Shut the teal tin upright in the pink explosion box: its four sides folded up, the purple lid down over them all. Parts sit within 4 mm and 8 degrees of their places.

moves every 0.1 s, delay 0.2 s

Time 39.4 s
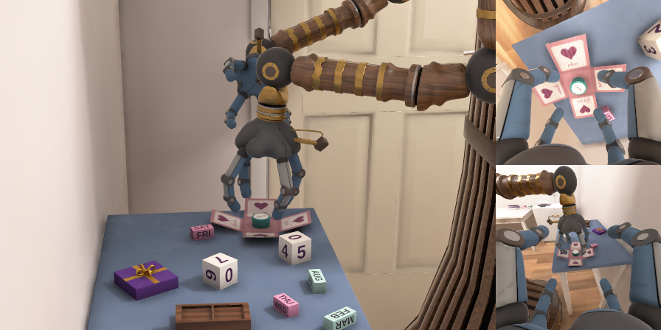C518 R509608708495521402430569518150t500415679i584500679m500584679r416500679e604548798 L510645645491600502547506412108t500564679i563500679m500437679r436500679e614571609

R504520454e490516477 L500497499499517498500t500518500i519500500m500481500r481500500
R503521453e490516475 L501497499499517498500t500518500i519500500m500481499r481500500
R504522452e489516473 L501497500498516498500t500517500i519500500m500481499r481500500
R503524454 L500498500498515497500t500517500i518500500m500482500r483500500
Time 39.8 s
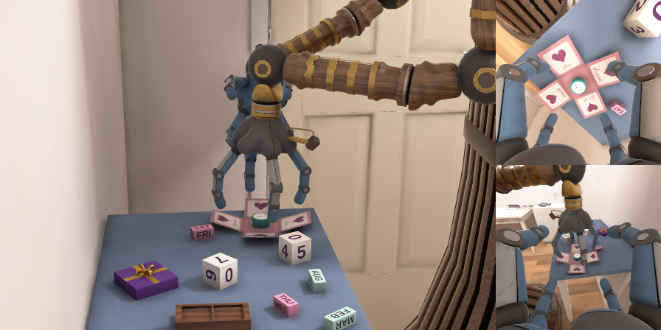C518 R509615691496520402430570517150t500415679i584500679m500584679r416500679e599553792 L509644645496600502522503403154t500587679i586500679m500414679r413500679e611571609

R502527459501500501500 L500498500499511498500t500509501m500488500
R501527464 L501498499500507499500t500506500
R501522472501500500500 L501499499500504499500t500503500
R501515481 Lt500501500
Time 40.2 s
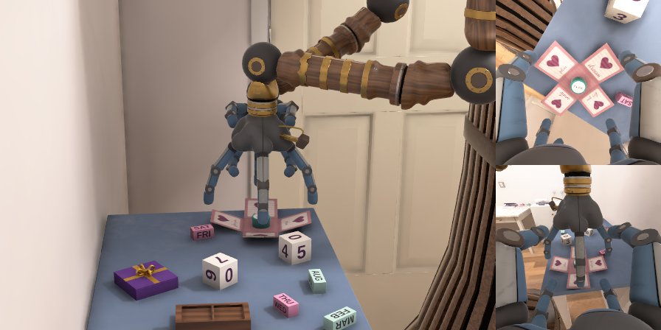C518 R510626671497520402430569517150t500415679i584500679m500584679r416500679e594560778 L509643645499600500500500400196t500608679i609500679m500391679r391500679e608571610

R501508491
Lt500499500
hold
hold
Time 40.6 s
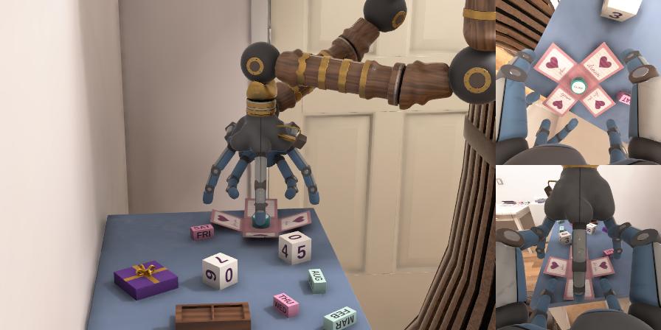C518 R510634662497520402430569517150t500415679i584500679m500584679r416500679e592563769 L509643645500600500496500400196t500610679i610500679m500390679r390500679e607571610

hold
L501499499
R500499500
hold
hold
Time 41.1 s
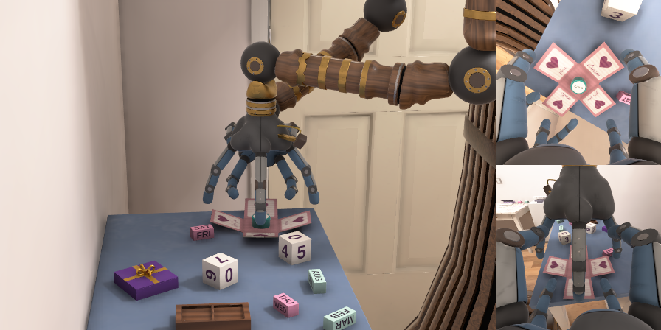C518 R510634663497521402430569517150t500415679i584500679m500584679r416500679e592563770 L509643645500600500497500400196t500610679i610500679m500390679r390500679e607571610

hold
Rt500495501i507500500
Rt500478495i516500497
Rt500476494i516500497
Rt500476492i516500496
Rt500480493i516500496
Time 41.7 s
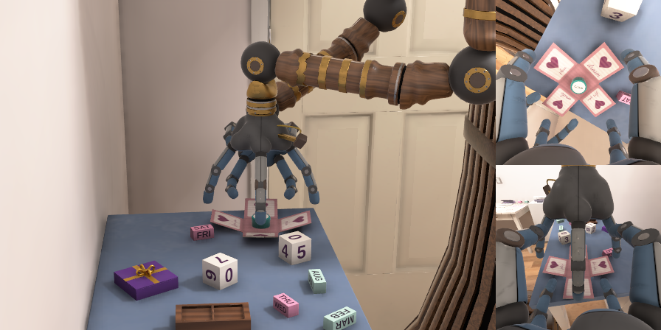C518 R510634663497521402430569517157t500408679i590500679m500584679r416500679e592563770 L509643645500600500497500400196t500610679i610500679m500390679r390500679e607571610

Rt500485494i516500495
Rt500489495i515500494
Rt500491496i515500493
Rt500493497i513500494
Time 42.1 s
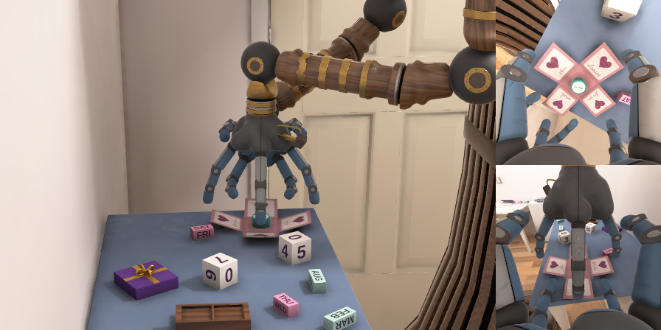C518 R510634663497521402430569517186t500379670i611500674m500584679r416500679e592563770 L509643645500600500497500400196t500610679i610500679m500390679r390500679e607571610

Rt500494497i510500496
Rt500494496i507500497
Rt500494496i506500497
Rt500494496i506500498 Lt500509495i509500495m500491495r491500495
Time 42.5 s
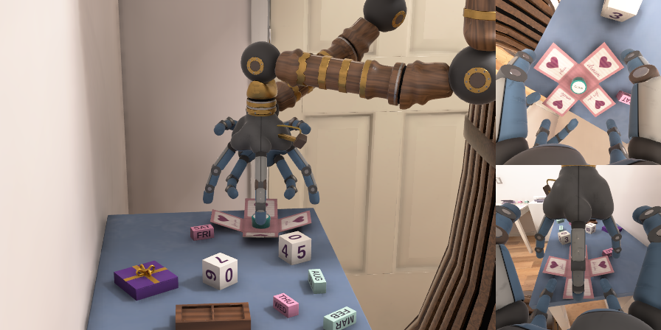C518 R510634663497521402430569517195t500370665i627500667m500584679r416500679e592563770 L509643645500600500497500400196t500610679i610500679m500390679r390500679e607571610

Rt500493496i505500498
Ri505500498 Lm500492496
Rt500497498i506500497
Ri505500497
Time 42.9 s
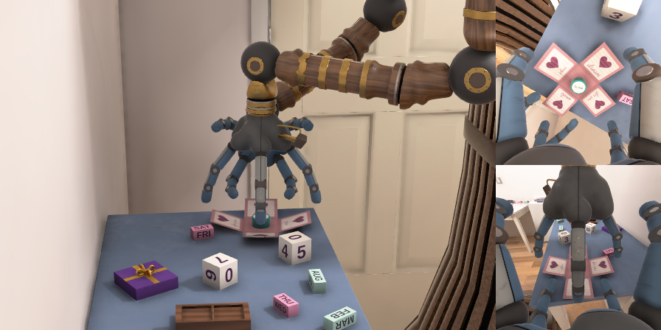C518 R510634663497521402430569517196t500361660i634500664m500584679r416500679e592563770 L509643645500600500497500400196t500617676i616500676m500385676r384500676e607571610

hold
hold
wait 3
L501510499
L501519499
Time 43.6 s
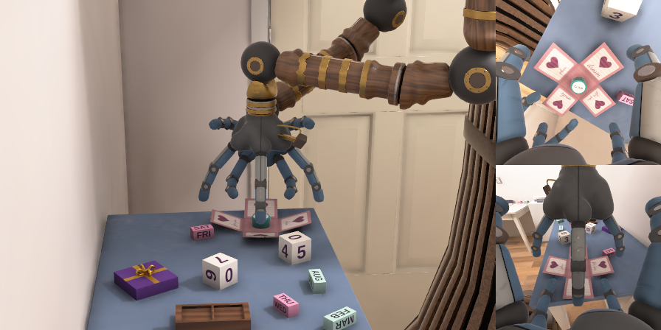C518 R510634663497521402430569517196t500358658i640500661m500584679r416500679e592563770 L509643645500600500497500400196t500619674i619500674m500381674r381500674e607571610

L501521499
L501519500
L501518500
L502516499
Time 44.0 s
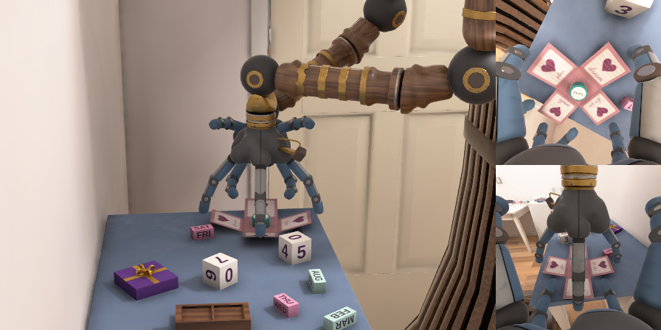C518 R510634663497521402430569517196t500358658i640500661m500584679r416500679e592563770 L509651645501600500497500400196t500619674i619500674m500381674r381500674e607571610

L501509499
L501502499
hold
hold
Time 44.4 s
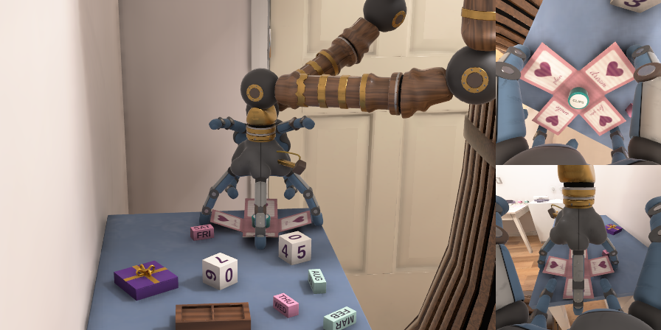C518 R510634663497521402430569517196t500358658i640500661m500584679r416500679e592563770 L509656645501600500497500400196t500619674i619500674m500381674r381500674e606571610

hold
hold
hold
L501499500
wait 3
L501499500t500485505i484500505m500515505r516500505
L501497500t500480505i479500505m500521505r521500505
Lt500481504i480500504m500520504r520500504
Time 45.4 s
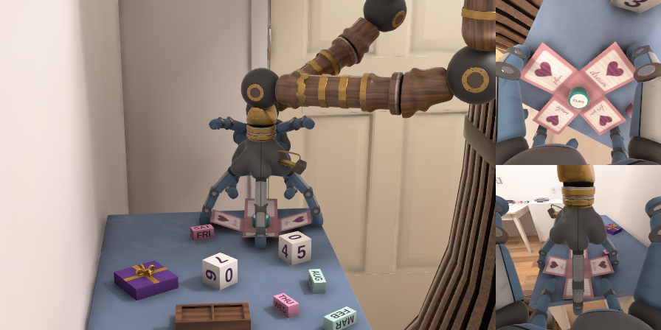C518 R510634663497521402430569517196t500358658i640500661m500584679r416500679e592563770 L509656645500600500497500400196t500619674i619500674m500381674r381500674e607571610

L501498500t500496503i492500504m500507504r507500504
L501498499t500500503i491500505m500508505r507500505
L501498499i494500504m500505504r507500504
L501498499t500496502r508500503
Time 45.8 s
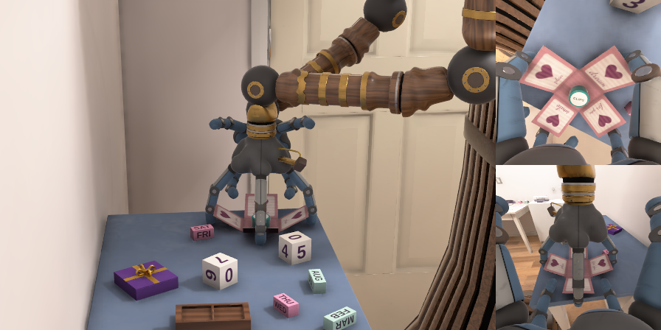C518 R510634663497521402430569517196t500358658i640500661m500584679r416500679e592563770 L509655645500600500497500400188t500604678i604500678m500396678r395500678e607571610

L502499499i494501502m500505502r506500502
L502499499
L501499499
L501498499
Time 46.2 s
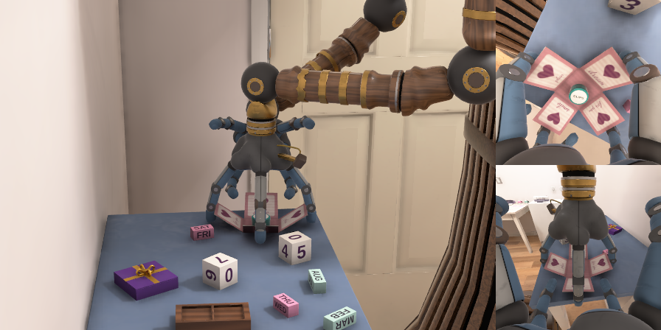C518 R510634663497521402430569517196t500358658i640500661m500584679r416500679e592563770 L509653645500600500497500400191t500607680i604500680m500396680r396500680e607571610

L501498499t500497501r504501501
L501498499m500503500
L501498500
L501498500t500496501i496500501m500504500r504501501
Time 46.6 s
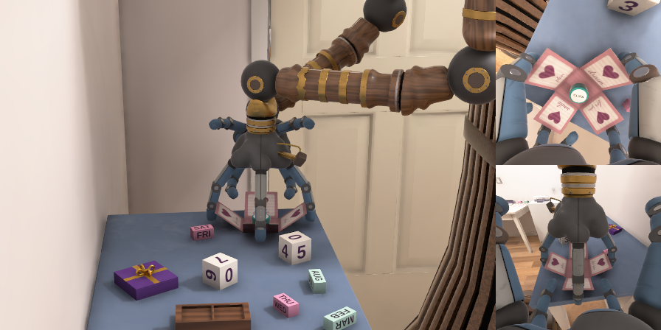C518 R510634663497521402430569517196t500359658i640500661m500584679r416500679e592563770 L509652645500600500497500400188t500605680i602500680m500397681r398500681e607571610

L501498499t500496500i496500500r505501500
L501498499i496500500
L501498499t500497500i496501500m500502500r504500500
L501497500t500496500i496501500m500503500r503500500
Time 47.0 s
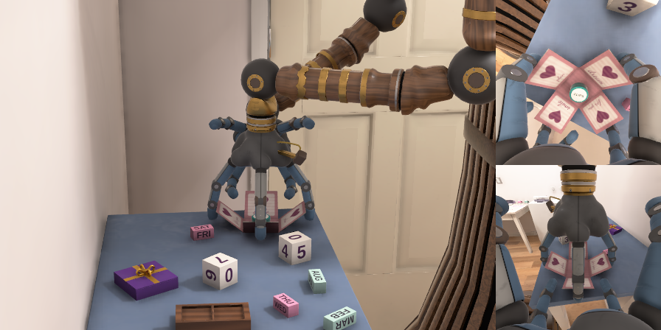C518 R510634663497521402430569517196t500358658i640500661m500584679r416500679e592563770 L509651645500600500497500400181t500602681i599500681m500401681r401501681e607571610

Lm500504500r503500500
L501498499i495499500m500505500r505499500
L501498499t500498500i495499500m500505500r505499500
L501498499t500497500i495499500m500505500r505499500
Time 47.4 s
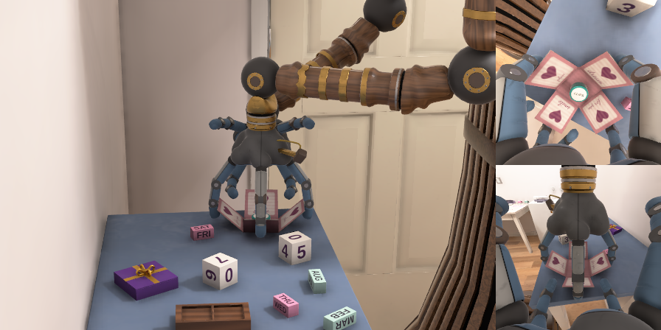C518 R510634663497521402430569517196t500358658i640500661m500584679r416500679e592563770 L509651645500600500497500400174t500598681i595501681m500404681r405501681e607571610

L501497500t500496500i496500500m500505500r504500500
Lt500496500i496500500m500504500r504500500
L501498500t500496500i495500500m500505500r505500500
L501498499t500496500i495500500m500505500r505500500
